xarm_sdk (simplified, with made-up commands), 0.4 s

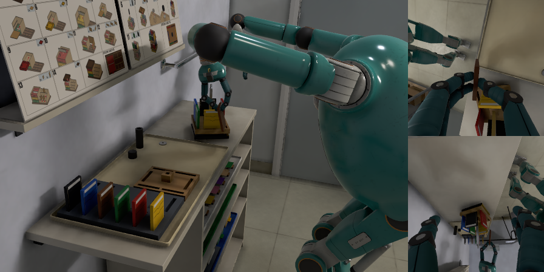R 619 -221 173, -14 55 -82, -97 -23 1, 126, tips 0 -75 146, 12 74 147, -12 74 147. L 463 139 163, -26 -6 -96, 89 37 -26, 3, tips 0 10 145, 12 -10 147, -12 -10 146. Base. Camera -140 1273 611, 46 -79 -40, -86 -51 3
right.set_servo_cartesian([619.3, -221.0, 173.1, 179.5, 34.4, -76.8])
right.set_gripper_position(850)
right.move_thumb(0.0, -74.9, 145.6)
right.move_index(11.5, 73.6, 146.7)
right.move_middle(-11.5, 73.6, 146.7)
left.set_servo_cartesian([463.0, 139.1, 162.8, -164.9, -2.3, 112.1])
left.set_gripper_position(18)
left.move_thumb(0.0, 9.7, 144.9)
left.move_index(11.5, -9.8, 146.6)
left.move_middle(-11.5, -10.3, 146.2)
base.move(0.0, 0.0, 0.0)

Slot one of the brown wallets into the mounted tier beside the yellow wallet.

right.set_servo_cartesian([619.5, -221.2, 173.1, 179.6, 34.4, -76.8])
left.set_servo_cartesian([489.0, 37.0, 151.7, -175.7, -0.8, 124.9])
left.set_gripper_position(0)
left.move_thumb(0.0, -4.4, 138.1)
left.move_index(11.5, 2.1, 141.7)
left.move_middle(-11.5, 0.1, 141.5)
base.move(-0.1, 0.2, 0.0)
